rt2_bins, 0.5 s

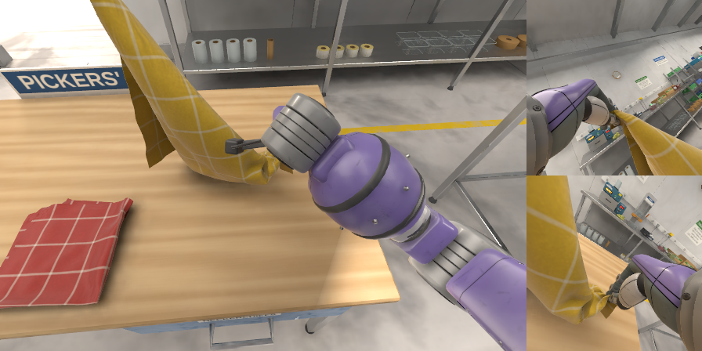R 515 -75 930, 20 -4 -98, 97 -16 20, 0, tips 13 41 123, 22 47 125, 3 49 126, -13 47 122. L 556 180 1205, 68 -49 -54, -44 32 -84, 0, tips 14 -44 125, 22 -51 126, 4 -47 125, -13 -47 122. Base. Head -5 52. Camera 165 -6 1295, 61 -5 -79, -9 -100 0

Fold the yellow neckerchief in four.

0 128 128 128 128 128 128 254 128 128 128 128 128 128 128 128 128 128 128 128 128 128 128 128 128 128 254 128 128 128 128 128 128 128 128 128 128 128 128 128 128 128 128 128
